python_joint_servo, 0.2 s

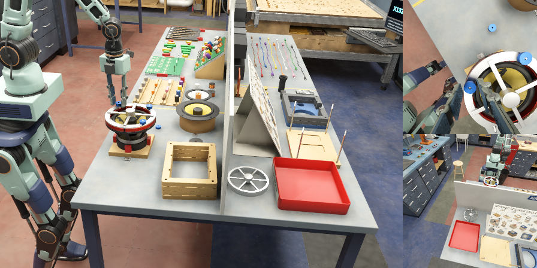R joints 6 10 14 133 -4 37 -65, 364 42 172, 0 0 -100, 97 -24 0, 34. Torso joints 437. Base. Camera 739 -1230 831, -3 85 -53, 100 6 4
arm.servo_j([0.097, 0.180, 0.240, 2.317, -0.075, 0.646, -1.126])
arm.gripper.move(0.034)
torso.move(0.437)
base.move(0.000, 0.000, 0.000)

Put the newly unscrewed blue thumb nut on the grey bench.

arm.servo_j([0.037, 0.178, 0.171, 2.317, -0.044, 0.643, -0.687])
